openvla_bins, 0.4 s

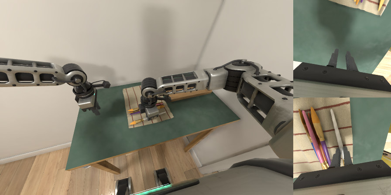R 10 104 520, 0 67 74, 36 69 -63, 11. L -243 63 483, 0 67 74, 27 72 -65, 24. Base. Head -12 48. Camera 474, 0 -67 -74

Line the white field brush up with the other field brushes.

125 98 125 128 134 135 0 128 128 128 128 128 128 56 128 128 128 128 128
